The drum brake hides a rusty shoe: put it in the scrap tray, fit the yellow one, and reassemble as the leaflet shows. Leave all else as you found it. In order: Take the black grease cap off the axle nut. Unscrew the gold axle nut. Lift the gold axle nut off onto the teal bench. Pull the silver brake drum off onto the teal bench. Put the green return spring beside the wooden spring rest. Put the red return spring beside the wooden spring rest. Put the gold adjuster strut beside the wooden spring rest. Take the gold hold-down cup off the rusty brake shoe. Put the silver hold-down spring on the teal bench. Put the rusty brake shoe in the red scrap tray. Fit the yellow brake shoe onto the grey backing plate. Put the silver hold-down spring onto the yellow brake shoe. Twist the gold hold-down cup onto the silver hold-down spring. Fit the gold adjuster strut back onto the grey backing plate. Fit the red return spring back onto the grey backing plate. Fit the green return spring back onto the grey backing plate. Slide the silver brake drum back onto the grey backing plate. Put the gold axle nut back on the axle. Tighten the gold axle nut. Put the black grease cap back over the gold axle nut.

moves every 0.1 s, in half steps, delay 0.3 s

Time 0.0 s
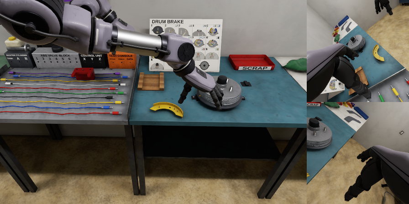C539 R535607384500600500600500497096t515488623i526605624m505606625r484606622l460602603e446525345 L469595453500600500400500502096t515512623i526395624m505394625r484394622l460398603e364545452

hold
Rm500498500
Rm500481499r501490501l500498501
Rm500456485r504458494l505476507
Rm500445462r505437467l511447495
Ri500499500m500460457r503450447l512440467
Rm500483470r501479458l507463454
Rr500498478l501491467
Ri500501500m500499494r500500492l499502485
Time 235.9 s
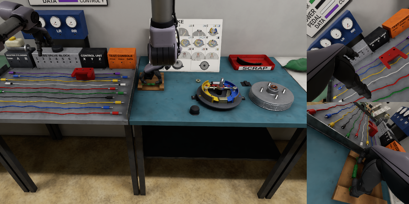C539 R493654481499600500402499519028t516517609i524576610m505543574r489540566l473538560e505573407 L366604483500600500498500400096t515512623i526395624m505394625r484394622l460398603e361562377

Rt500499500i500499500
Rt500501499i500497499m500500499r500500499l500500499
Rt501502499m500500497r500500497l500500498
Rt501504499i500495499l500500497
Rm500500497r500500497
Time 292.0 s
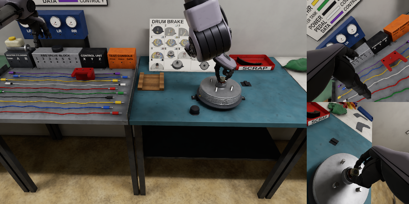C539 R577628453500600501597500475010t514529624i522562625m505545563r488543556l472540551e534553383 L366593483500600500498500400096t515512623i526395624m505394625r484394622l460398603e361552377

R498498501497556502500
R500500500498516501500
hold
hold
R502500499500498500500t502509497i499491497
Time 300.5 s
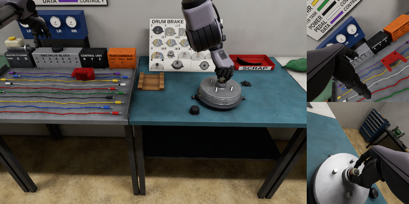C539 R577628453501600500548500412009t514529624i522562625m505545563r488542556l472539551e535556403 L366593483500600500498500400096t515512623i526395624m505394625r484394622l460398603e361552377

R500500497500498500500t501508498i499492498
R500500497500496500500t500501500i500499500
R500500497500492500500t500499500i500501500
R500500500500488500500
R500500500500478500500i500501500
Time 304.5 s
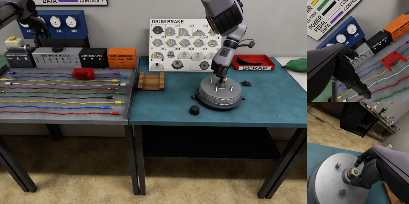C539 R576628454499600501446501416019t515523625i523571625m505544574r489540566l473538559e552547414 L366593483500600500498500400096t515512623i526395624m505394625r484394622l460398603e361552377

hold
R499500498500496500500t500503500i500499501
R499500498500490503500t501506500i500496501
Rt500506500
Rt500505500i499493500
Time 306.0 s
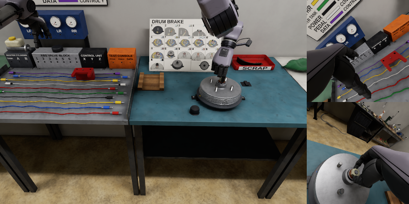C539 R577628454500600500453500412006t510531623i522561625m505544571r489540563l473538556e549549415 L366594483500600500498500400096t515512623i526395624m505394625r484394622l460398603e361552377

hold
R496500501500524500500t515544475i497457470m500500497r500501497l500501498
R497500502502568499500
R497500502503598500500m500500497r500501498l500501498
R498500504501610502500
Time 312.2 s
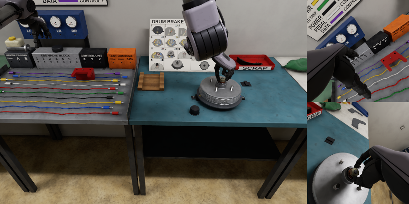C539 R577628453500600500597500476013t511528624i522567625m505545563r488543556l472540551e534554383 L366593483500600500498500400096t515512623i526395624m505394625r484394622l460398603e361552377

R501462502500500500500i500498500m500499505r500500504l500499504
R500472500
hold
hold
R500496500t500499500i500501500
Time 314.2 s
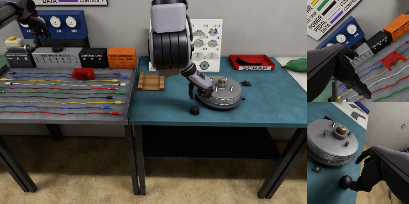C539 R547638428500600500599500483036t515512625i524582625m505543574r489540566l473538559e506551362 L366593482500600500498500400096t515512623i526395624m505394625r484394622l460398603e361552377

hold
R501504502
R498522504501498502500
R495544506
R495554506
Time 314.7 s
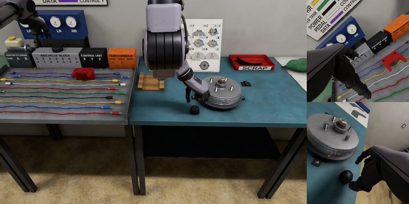C539 R544640426500600500599500483036t515512625i524582625m505543574r489540566l473538559e504551362 L366593483500600500498500400096t515512623i526395624m505394625r484394622l460398603e361552377

R498552504
R500538500
R499524498
hold
R500502500
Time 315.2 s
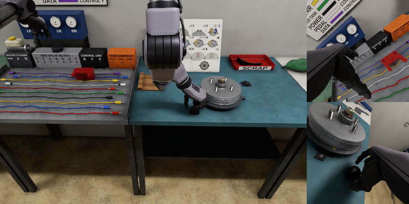C539 R544652427500600500599500484036t515512625i524582625m505543574r489540566l473538559e504554367 L366593483500600500498500400096t515512623i526395624m505394625r484394622l460398603e361552377

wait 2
Rt500506500i500496500
Rt500509500i499493500
Rt500511500i499490500
Rt500511500i499490500
Rt500502500i499495500
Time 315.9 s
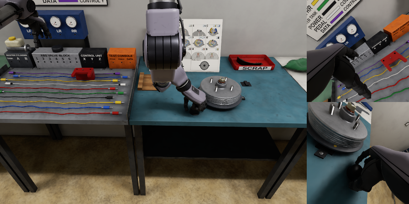C539 R544654427500600500599500484034t515513625i524581625m505543574r489540566l473538559e504555369 L366593483500600500498500400096t515512623i526395624m505394625r484394622l460398603e361552377

Rt501509498i499490498m500500499r500500499l500500499
Rt502521494i498479494m500500497r500500497l500500497
Rt504531490i498471490
Rm500500497r500500497l500500498
Rt505531490i497469489m500500497r500500497l500500498
Rm500500497l500500498
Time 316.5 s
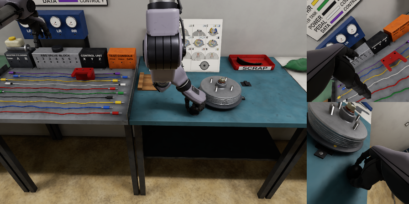C539 R544654427500600500599500484022t514521624i523573625m505544573r489540565l473538558e504555369 L366593483500600500498500400096t515512623i526395624m505394625r484394622l460398603e361552377

Rt506531490m500500497r500500497l500500498
hold
R500488500t507531490m500500497r500501497l500501498
R500464500
R509440506m500500497r500501498l500501498
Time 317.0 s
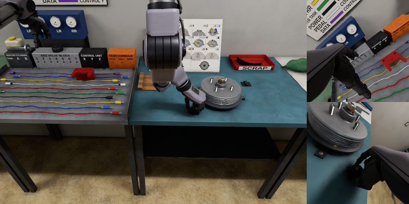C539 R544654427500600500599500484020t512523624i523573625m505544568r489540560l473538554e504555369 L366593483500600500498500400096t515512623i526395624m505394625r484394622l460398603e361552377

R523426517
R536422528
R544422535t507531490m500501499r500501499l500501499
R553432540
R562450548
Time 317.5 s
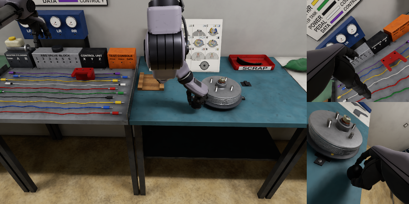C539 R546643429500600500599500484021t513522624i523573625m505544564r488542557l473539552e506552364 L366593483500600500498500400096t515512623i526395624m505394625r484394622l460398603e361551377

R569460555
R571464557
R569468555
R569476555
R558488546
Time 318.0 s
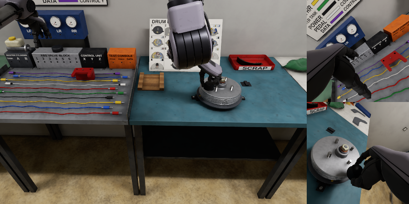C539 R560627440499600501599501484021t514522624i523573625m505545563r488543556l472540551e522551368 L366593483500600500498500400096t515512623i526395624m505394625r484394622l460398603e361551377

R539500531
R523506517
hold
R501500502
hold
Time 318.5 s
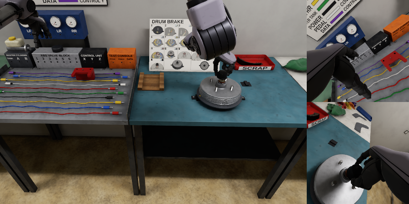C539 R576622453499600500599501484021t514522624i523573625m505545563r488543556l472540551e537551379 L366593483500600500498500400096t515512623i526395624m505394625r484394622l460398603e361551377

hold
hold
R499520498
R500536497500502500500t507531489i497468488
R499532498
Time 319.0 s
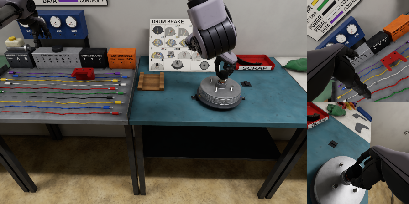C539 R577622454500600500599500484021t514522624i523573625m505545563r488543556l472540551e537551380 L366593483500600500498500400096t515512623i526395624m505394625r484394622l460398603e361552377

R500520500
R500514500
R500512500
R502512499
R500514497
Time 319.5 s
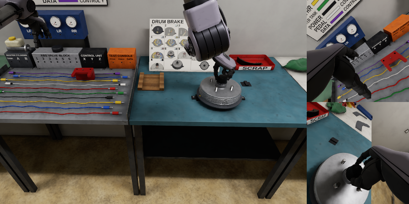C539 R577629454500600500599501483021t515522624i523573625m505545563r488543556l472540551e534553382 L366593483500600500498500400096t515512623i526395624m505394625r484394622l460398603e361552377

hold
R499510498i497470489
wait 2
R499506498
R499502498
R499500498
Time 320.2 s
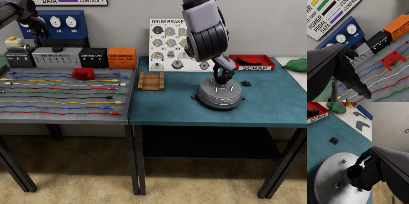C539 R577630454500600501599500483022t514521624i523571625m505545563r488543556l472540551e533553383 L366594483500600500498500400096t515512623i526395624m505394625r484394622l460398603e361551377

R499496498
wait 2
R500496500t505525494i498476493
Rt501509499i499492499
Rt500499500i500500499
Ri500500499
Rt500499500i500500499
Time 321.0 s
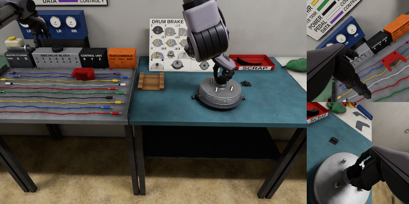C539 R577629454500600500599500483022t515521624i523572625m505545563r488543556l472540551e534553382 L366593483500600500498500400096t515512623i526395624m505394625r484394622l460398603e361552377

R500494500i500500501
R500474500t500498500i500502501
R500452497t501493499i501506500m500499503r500499503l500499502
R502436489t500491500i501509500m500499507r500498506l500499504
R499428476t500490500i501511500m500498507r500497506l500499504
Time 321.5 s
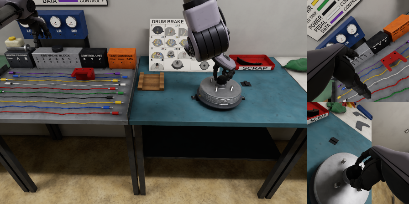C539 R577629454500600500599500483026t515519624i523575625m505545563r488543556l472540551e534553382 L366593483500600500498500400096t515512623i526395624m505394625r484394622l460398603e361552377

R500428460t500491500i501509500m500500506r500499506l500499505
R500430447t500494500i500505500m500500505r500500504l500499504
R501432444i500501500r500500503l500499504
R500438447
R500450460r500500501
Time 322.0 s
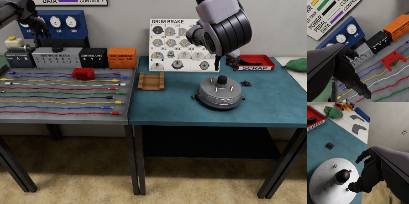C539 R577612449500600501599500483043t515507624i524587626m505543571r489540563l473538556e545544373 L366593483500600500498500400096t515512623i526395624m505394625r484394622l460398603e361551377

R498466471498500501500
R499482486
hold
hold
R500500500
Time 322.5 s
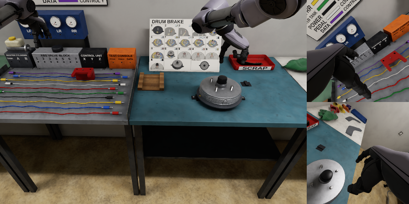C539 R577597437500600501599500483047t515504624i524588626m505543574r489540566l473537560e566518366 L366594483500600500498500400096t515512623i526395624m505394625r484394622l460398603e361551377

hold
hold
hold
hold
hold
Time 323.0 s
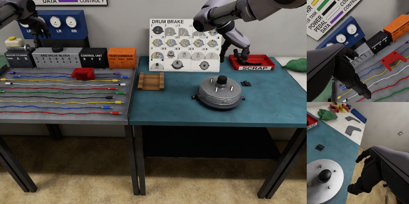C539 R577596436500600500599500483047t515504624i524588626m505543574r489540566l473537560e568515367 L366593483500600500498500400096t515512623i526395624m505394625r484394622l460398603e361552377

hold
hold
hold
hold
hold
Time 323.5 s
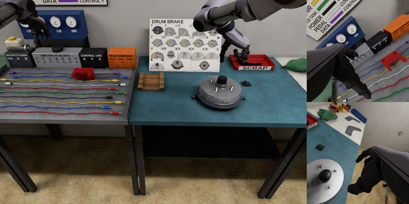C539 R577597436500600500599500483047t515504624i524588626m505543574r489540566l473537560e568515367 L366593483500600500498500400096t515512623i526395624m505394625r484394622l460398603e361552377

hold
hold
hold
hold
hold
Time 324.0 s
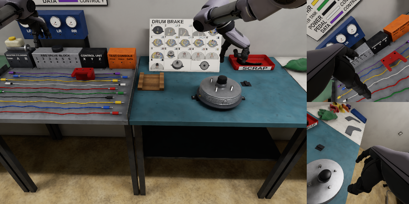C539 R577597436500600500599500483047t515504624i524588626m505543574r489540566l473537560e568515367 L366593483500600500498500400096t515512623i526395624m505394625r484394622l460398603e361552377

done
